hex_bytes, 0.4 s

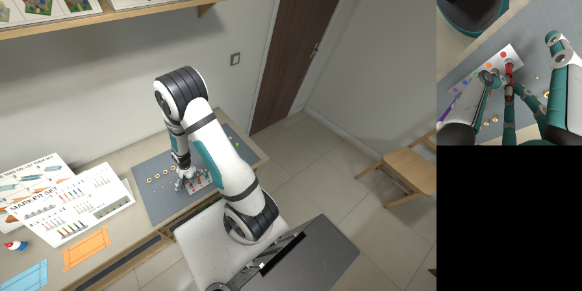R -167 868 414, 0 100 0, -55 0 84, 9, tips 0 -13 145, 89 -29 145, 7 10 144, -7 10 145, -89 -29 145. Base. Camera 1000, 0 80 60, 100 0 0

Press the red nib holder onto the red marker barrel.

8087F6911800800800FFF8007E88128008008007FF7F27F28007F8803800800800800800800
